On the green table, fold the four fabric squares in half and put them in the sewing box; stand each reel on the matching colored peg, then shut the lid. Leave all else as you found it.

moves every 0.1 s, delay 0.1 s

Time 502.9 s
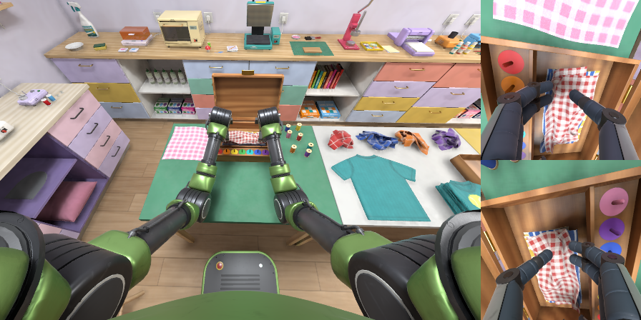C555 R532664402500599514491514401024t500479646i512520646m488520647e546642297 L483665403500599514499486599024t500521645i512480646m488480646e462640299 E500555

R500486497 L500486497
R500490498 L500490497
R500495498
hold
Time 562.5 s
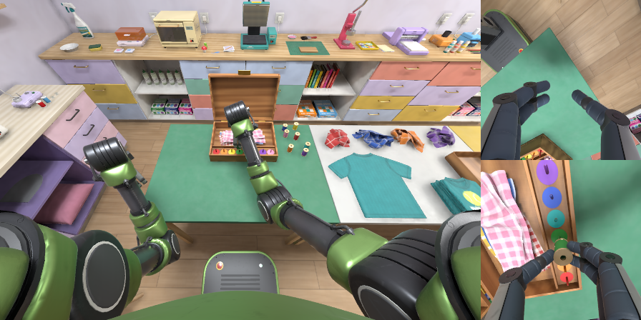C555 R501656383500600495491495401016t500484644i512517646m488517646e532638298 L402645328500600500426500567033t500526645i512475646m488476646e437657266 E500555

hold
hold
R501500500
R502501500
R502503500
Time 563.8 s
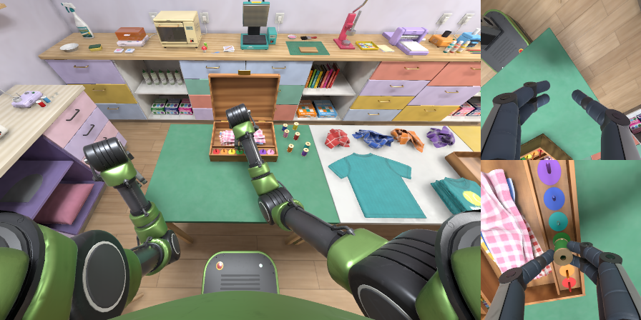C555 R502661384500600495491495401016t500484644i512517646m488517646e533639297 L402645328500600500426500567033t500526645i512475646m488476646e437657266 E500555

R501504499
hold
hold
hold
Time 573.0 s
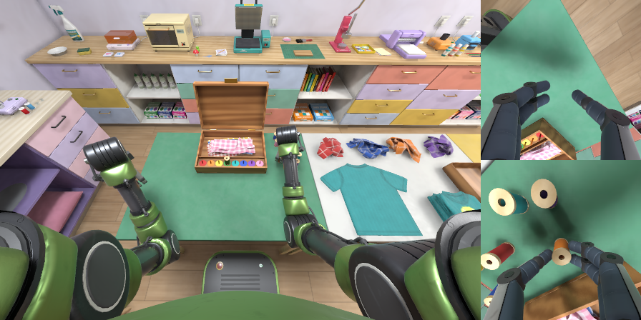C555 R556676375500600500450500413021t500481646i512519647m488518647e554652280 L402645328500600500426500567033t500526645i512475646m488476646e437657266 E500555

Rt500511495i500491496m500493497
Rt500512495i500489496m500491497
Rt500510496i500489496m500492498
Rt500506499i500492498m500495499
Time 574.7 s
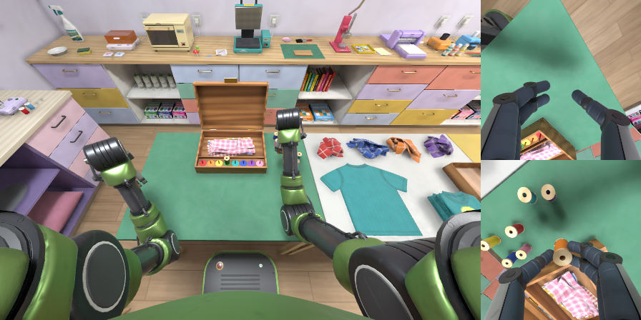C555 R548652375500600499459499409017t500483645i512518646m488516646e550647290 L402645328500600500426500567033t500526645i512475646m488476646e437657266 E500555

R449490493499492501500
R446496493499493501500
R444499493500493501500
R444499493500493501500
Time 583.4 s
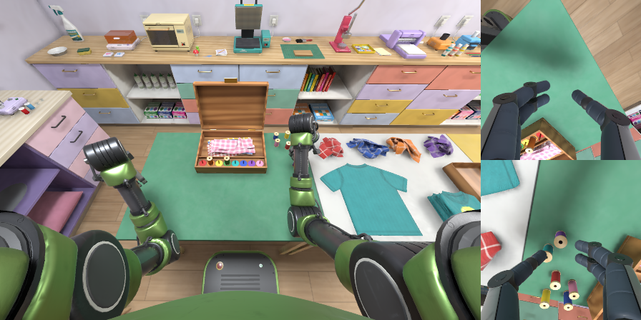C555 R574663369500600500407500462043t500469645i512530647m488529647e558649287 L402645328500600500426500567033t500526645i512475646m488476646e437657266 E500555

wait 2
R501506499
R502514499501500499500
R503523499
R502527499
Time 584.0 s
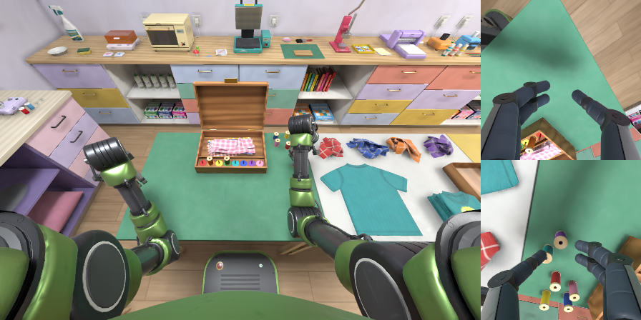C555 R575666368500600500407500462043t500469645i512530647m488529647e558650284 L402645328500600500426500567033t500526645i512475646m488476646e437657266 E500555

R501526499
R501521499
R500512499
R500505499
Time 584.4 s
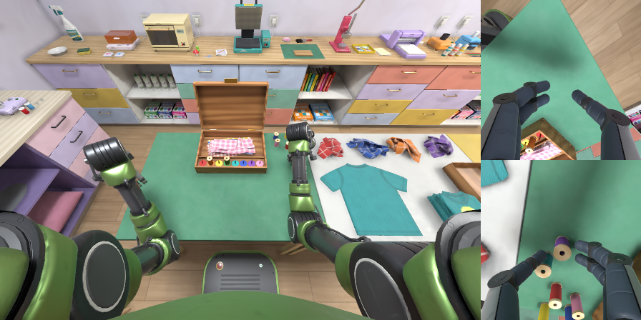C555 R575675369501600500407501462043t500469645i512530647m488529647e558652281 L402645328500600500426500567033t500526645i512475646m488476646e437657266 E500555

hold
hold
hold
Rt500508500i500491500m500491500
Rt500512500i500488500m500488500
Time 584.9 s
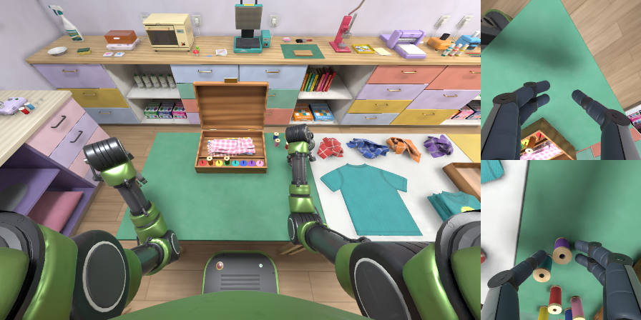C555 R575675369501600500407501462040t500471645i512528647m488528647e558652281 L402645328500600500426500567033t500526645i512475646m488476646e437657266 E500555

Rt500512500i500488500m500487500
Rt500501500i500498500m500498500
Rt500505498i500495498m500495498
Rt500509497i500492497m500493497
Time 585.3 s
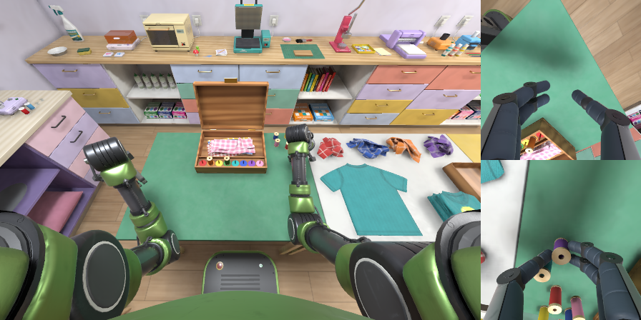C555 R575675369501600500407501462022t500479645i512519647m488518647e558652281 L402645328500600500426500567033t500526645i512475646m488476646e437657266 E500555

Rt500511497i500491498m500491498
Rt500507499i500494499m500494499
Rt500507498i500493498
Rm500494498
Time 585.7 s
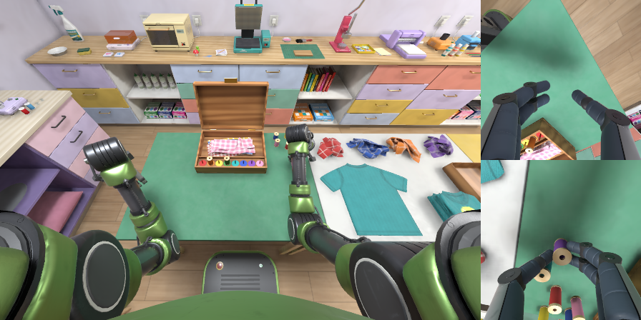C555 R575675369501600500407501462017t500482645i512517646m488516646e558652281 L402645328500600500426500567033t500526645i512475646m488476646e437657267 E500555

hold
hold
R500487499500498500500t500508497
R500473499500496500500i500492498
R498458499500493500500m500493498
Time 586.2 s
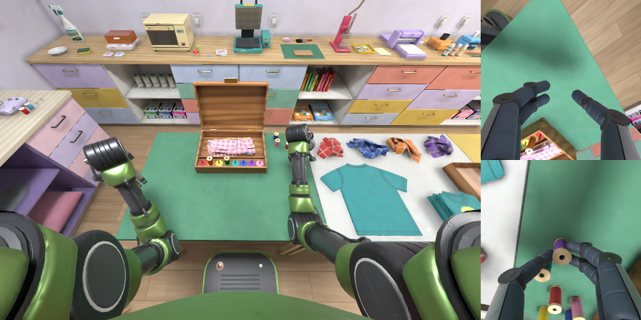C555 R575673369501600500408501461017t500483645i512517646m488516646e558651282 L402645328500600500426500567033t500526645i512475646m488476646e437657266 E500555

R494452499500489501500i500492497
R483454498499485501500t500508497
R473463497499481500500t500509497m500493497
R465475497499479500500i500492497
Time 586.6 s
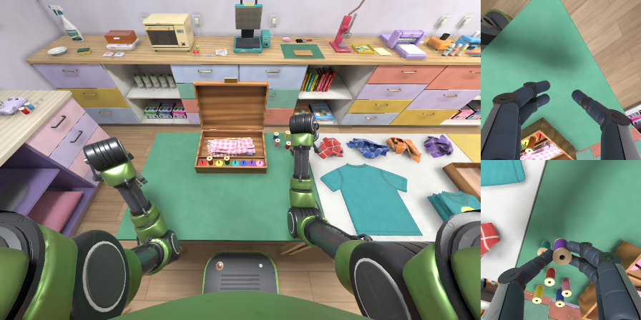C555 R571657368500600500415500448016t500483645i512517646m488515646e556649287 L402645328500600500426500567033t500526645i512475646m488476646e437657266 E500555

R461485497499478500500
R459493497500479501500
R458498497500478501500t500510496i500491497m500493497
R458500496500478501500m500492497
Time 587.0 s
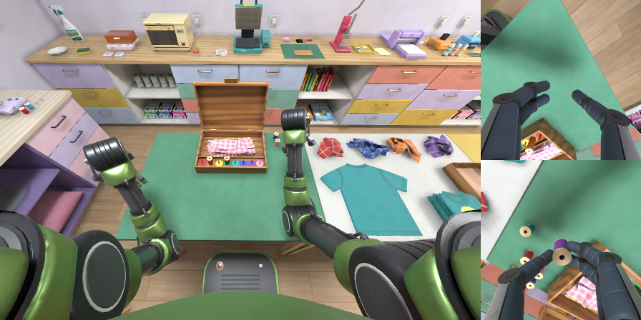C555 R557652368500600499432500427016t500483645i512517646m488515646e552649287 L402645328500600500426500567033t500526645i512475646m488476646e437657266 E500555

R458500496499478501500
R458500496499479501500
R458499496499479501500
R458499497500478501500
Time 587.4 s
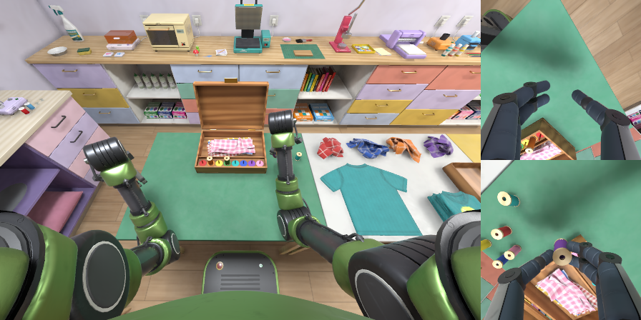C555 R543652367500600498452499412016t500483644i512517646m488515646e548649286 L402645328500600500426500567033t500526645i512475646m488476646e437657267 E500555

R459499497500478501500
R459501497500479500500
R460503496499481500500
R466509497500486501500
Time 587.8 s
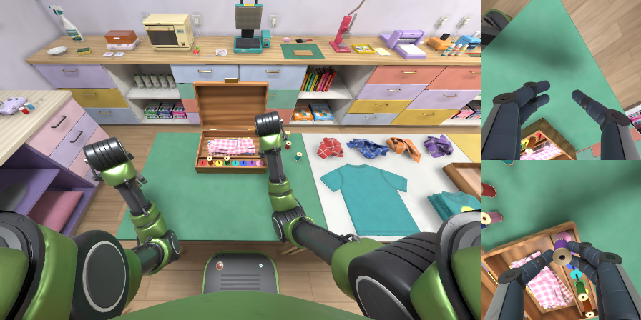C555 R526652366501600498481498402016t500483644i512517646m488515646e543649285 L402645328500600500426500567033t500526645i512475646m488476646e437657267 E500555

R475514497500492501500
R487512498
hold
R500501499
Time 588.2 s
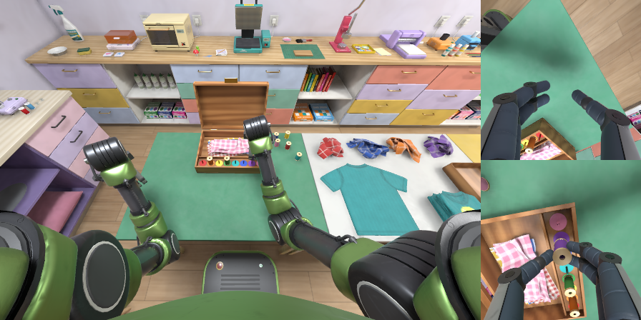C555 R517657365501600497491497400016t500483644i512517646m488515646e542649283 L402645328500600500426500567033t500526645i512475646m488476646e437657267 E500555

hold
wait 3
R502499499500499500500
hold
hold
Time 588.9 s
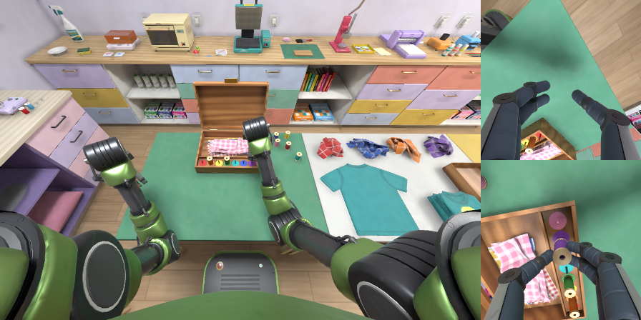C555 R517657365500600497491497400016t500483644i512517646m488515646e542650283 L402645328500600500426500567033t500526645i512475646m488476646e437657267 E500555

hold
R500501499
R500503499
R500505499
R500506499
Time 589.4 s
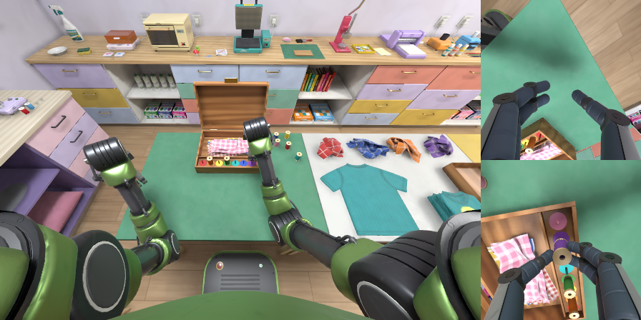C555 R517657365500600497491497400016t500483644i512517646m488515646e542650283 L402645328500600500426500567033t500526645i512475646m488476646e437657266 E500555

R500507499
R501508499
R501509499
R501509499
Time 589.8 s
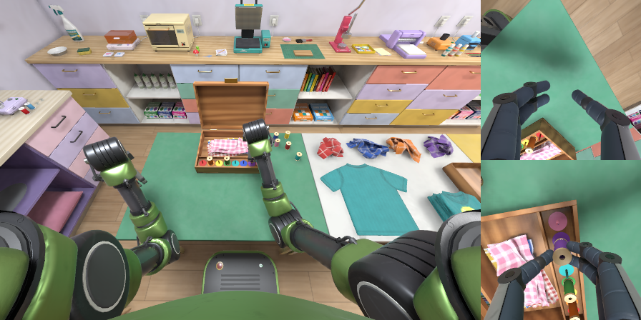C555 R517660365500600497491497400016t500483644i512517646m488515646e542650282 L402645328500600500426500567033t500526645i512475646m488476646e437657267 E500555

R501510499
R501509499
R501508499
R501506499
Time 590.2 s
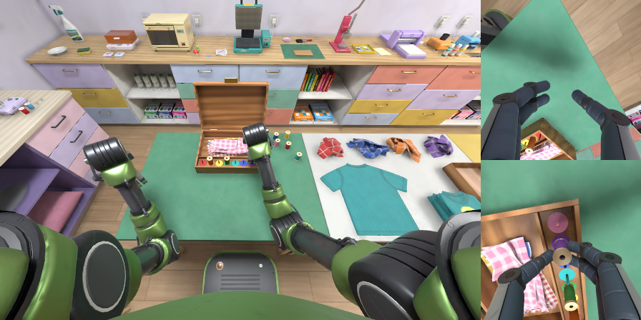C555 R517664365501600497491497400016t500483644i512517646m488515646e543651280 L402645328500600500426500567033t500526645i512475646m488476646e437657267 E500555

R501504499
R500502499
R500501499
hold
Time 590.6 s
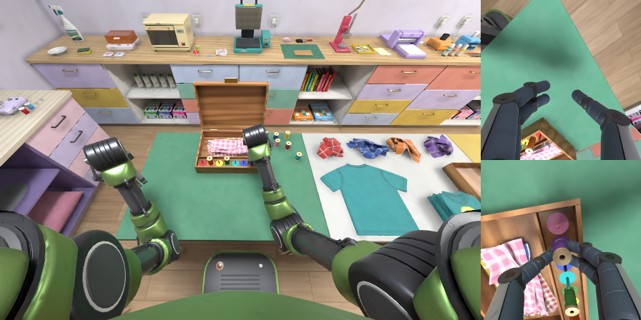C555 R517666365500600497491497400016t500483644i512517646m488515646e543652279 L402645328500600500426500567033t500526645i512475646m488476646e437657267 E500555

hold
hold
Ri500490496
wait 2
Rt500505498i500495498m500496499
Rt500501500i500500501m500500501
Rt500499500i500502500m500502500
Rt500497500i500503500m500503500
Rt500496500i500504500m500504500
Rt500491500i500508500m500510500
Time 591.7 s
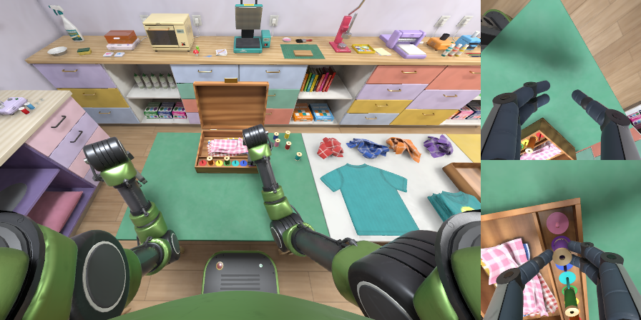C555 R517666365500600497491497400022t500480645i512520646m488518646e543652279 L402645328500600500426500567033t500526645i512475646m488476646e437657267 E500555

R501500499t500490500i500510500m500511500
Rt500492501
hold
hold
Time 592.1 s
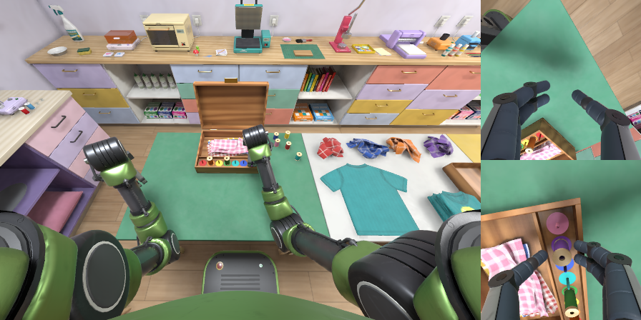C555 R517666365500600497491497400043t500470646i512530646m488529646e543652279 L402645328500600500426500567033t500526645i512475646m488476646e437657267 E500555

Rm500501500
hold
R500499499
hold
R500498499
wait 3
R501487499
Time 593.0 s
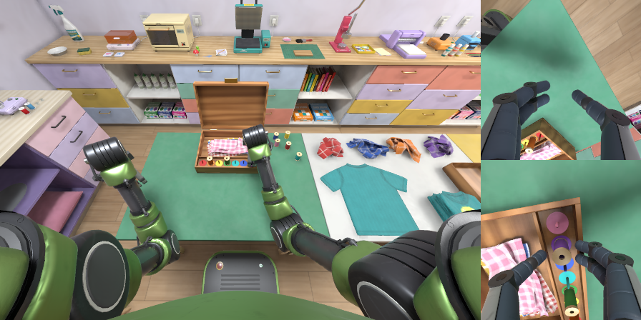C555 R517666365500600497491497400043t500469646i512530646m488529646e543652279 L402645328500600500426500567033t500526645i512475646m488476646e437657267 E500555

R504475500
R516468503500502500500
R531472506500504500500
R545482509501508500500
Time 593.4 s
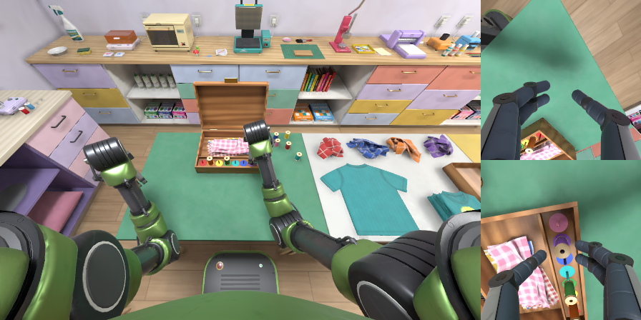C555 R520658366500600497490497401043t500469646i512530646m488529646e543650283 L402645328500600500426500567033t500526645i512475646m488476646e437657267 E500555

R553492511501510500500
R557499511501512500500
R557501511501512500500
R556502511501513499500
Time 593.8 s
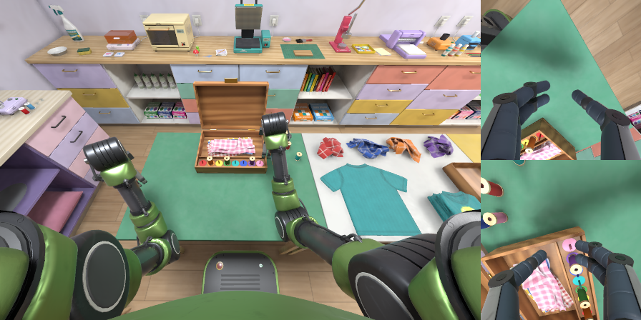C555 R539655370500600498477498403043t500469646i512530646m488529646e550650285 L402645328500600500426500567033t500526645i512475646m488476646e437657266 E500555

R555502512501512499500
R556502512501513499500
R557503512501513500500
R556506512501512500500
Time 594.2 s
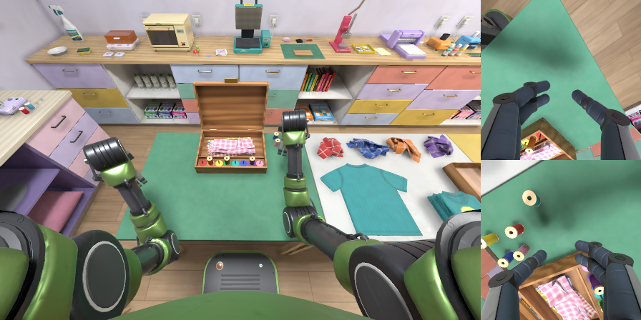C555 R559656375500600499462499407043t500469646i512530646m488529646e557649288 L402645328500600500426500567033t500526645i512475646m488476646e437657266 E500555

R553510511501511499500
R543515508501508499500
R531518506
R517513503501502500500
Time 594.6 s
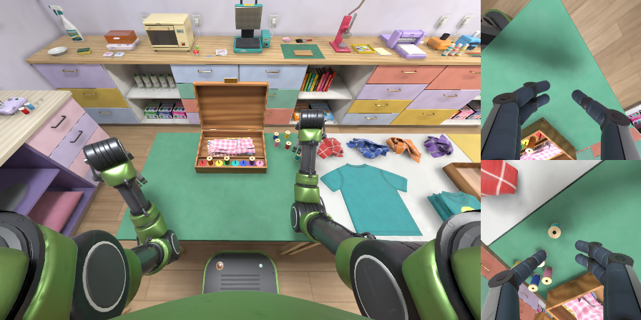C555 R577660379500600500451500413043t500469646i512530646m488529646e562648289 L402645328500600500426500567033t500526645i512475646m488476646e437657266 E500555

R507506500
hold
hold
hold
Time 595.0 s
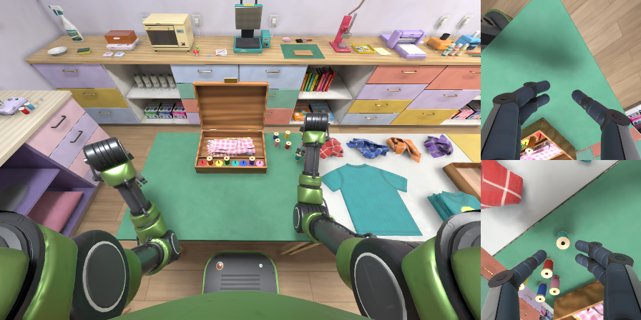C555 R580663379500600500450500414043t500469646i512530646m488529646e563648288 L402645328500600500426500567033t500526645i512475646m488476646e437657266 E500555

hold
hold
R500499500
hold
hold
R500499499
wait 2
R499506498
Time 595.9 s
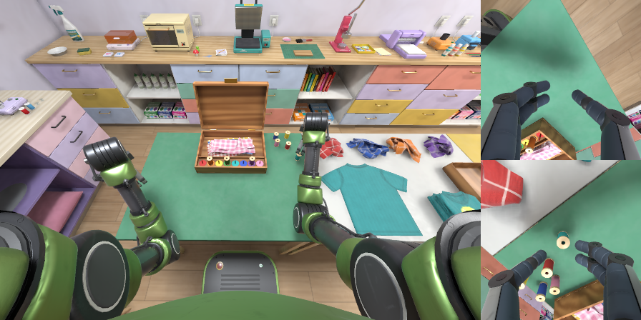C555 R580662379500600501450500413043t500469646i512530646m488529646e562648288 L402645328500600500426500567033t500526645i512475646m488476646e437657266 E500555

R498514498
R498523498499500500500
R499527498
R500526498
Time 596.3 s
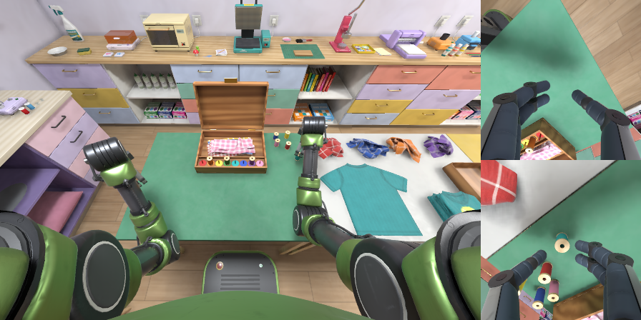C555 R580670379500600500450500414043t500469646i512530646m488529646e562650286 L402645328500600500426500567033t500526645i512475646m488476646e437657266 E500555

R500521499
R500512500
hold
hold
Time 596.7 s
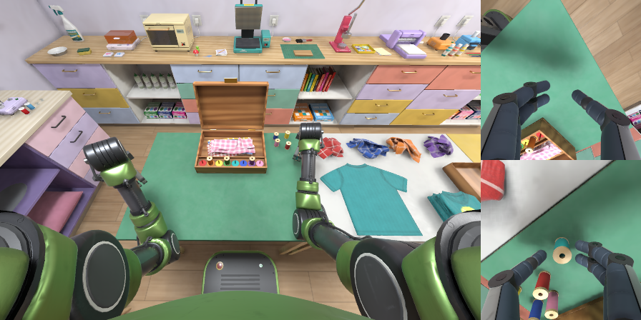C555 R580675379500600500450500413043t500469646i512530646m488529646e562651284 L402645328500600500426500567033t500526645i512475646m488476646e437657266 E500555

hold
Rt500504500i500496500m500496500
Rt500512500i500488500m500489500
Rt500512500m500489500
Rt500511500i500488500m500489500
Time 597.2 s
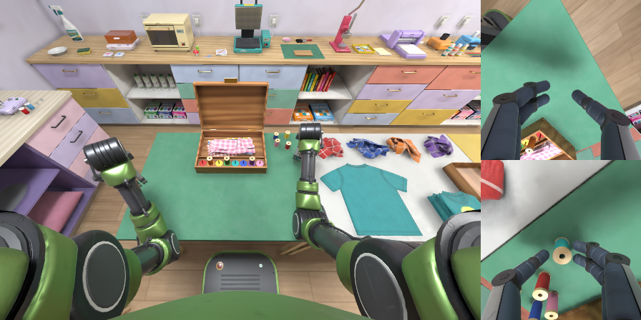C555 R580675379500600500450500413026t500478646i512521647m488522646e562651284 L402645328500600500426500567033t500526645i512475646m488476646e437657266 E500555

Rt500504499i500498500m500497500
Rt500507497i500495498m500495498
Rt500511495i500491496m500493497
Rt500511495i500490496
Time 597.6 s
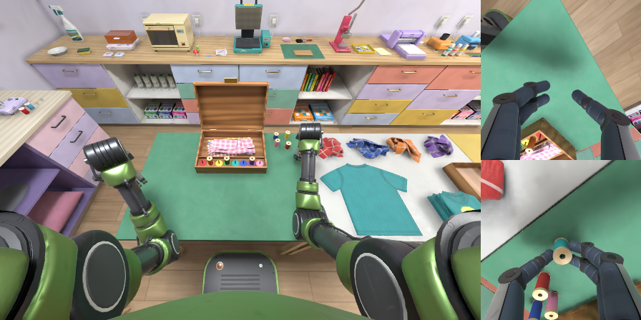C555 R580675379500600500450500413017t500483645i512519646m488516645e562651284 L402645328500600500426500567033t500526645i512475646m488476646e437657266 E500555

Rt500511496i500489496m500493498
Rt500506498i500491497m500496499
hold
hold
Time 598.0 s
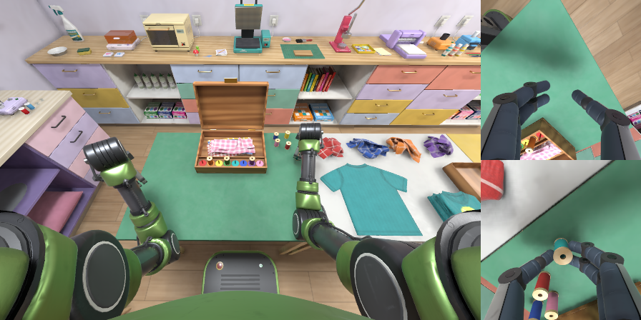C555 R580675379500600500450500413017t500483644i512519646m488516645e562651284 L402645328500600500426500567033t500526645i512475646m488476646e437657266 E500555

R501487499500499500500
R500473499500498500500
R497457499500497500500
R493450498499495500500
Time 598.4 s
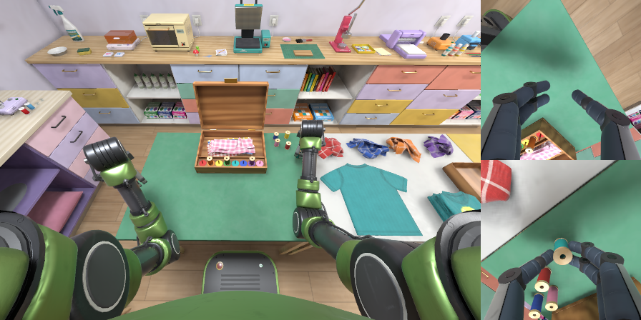C555 R579667379500600500452500413017t500483644i512519646m488516645e562649286 L402645328500600500426500567033t500526645i512475646m488476646e437657266 E500555

R482449496499494500500
R471455495499492500500
R459469492499492500500
R451482491498492500500t500507498i500490497m500495499
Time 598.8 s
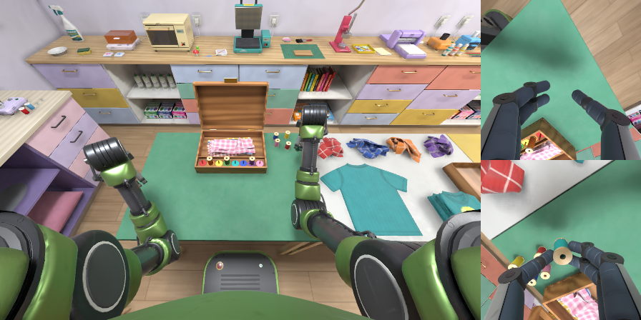C555 R570651378500600499460499408017t500483644i512519646m488516645e559646292 L402645328500600500426500567033t500526645i512475646m488476646e437657266 E500555

R445492490498492500500t500506498i500491497m500496499
R442497490498492500500
R441499489499492500500
R442500489499493500500
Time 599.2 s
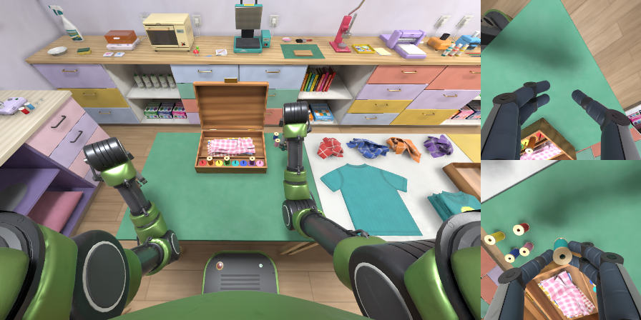C555 R549649374501600497469497405017t500483645i512519646m488515646e551646291 L402645328500600500426500567033t500526645i512475646m488476646e437657266 E500555

R442500489499492501500
R442500489498492501500
R442500489498492501500
R441500489498493500500
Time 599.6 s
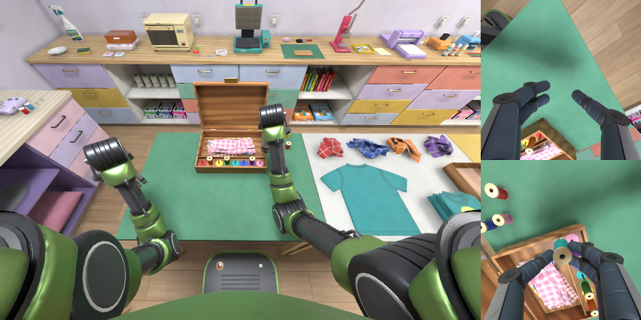C555 R530650371501600495478496403017t500483645i512519646m488515646e545646291 L402645328500600500426500567033t500526645i512475646m488476646e437657266 E500555

R442499490499493500500
R444500490499493500500
R446504490499493501500
R450508491499494501500
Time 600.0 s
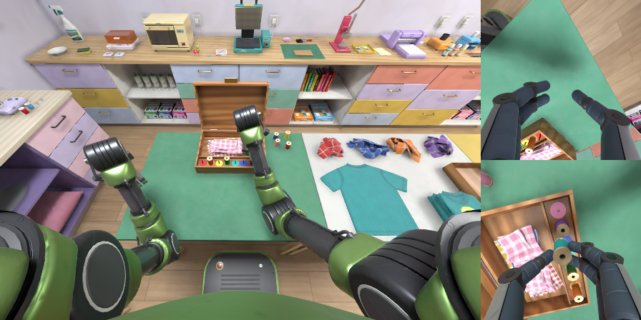C555 R509650368502600494486494401017t500483645i512519646m488515646e536644291 L402645328500600500426500567033t500526645i512475646m488476646e437657266 E500555

R464515493500496501500
R479520495
R492517497
hold
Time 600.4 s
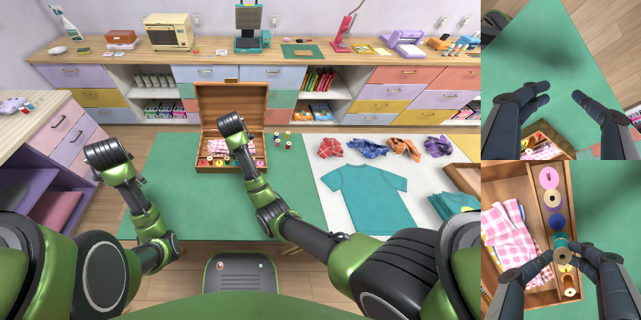C555 R497656366502600493491493401017t500483645i512519646m488515646e531644289 L402645328500600500426500567033t500526645i512475646m488476646e437657266 E500555

hold
hold
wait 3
R502499499
hold
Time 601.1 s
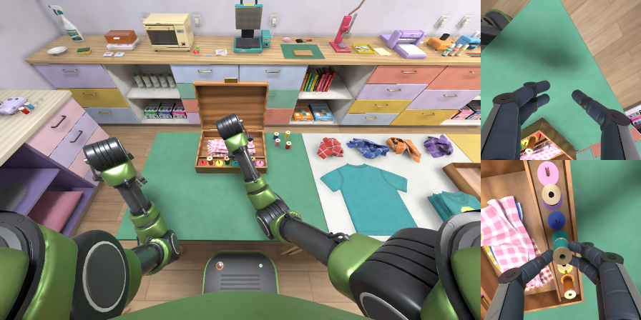C555 R496657366502600493491494401017t500483645i512519646m488515646e531644288 L402645328500600500426500567033t500526645i512475646m488476646e437657266 E500555

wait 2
R501501499
R501503499
R501505499
R501506499
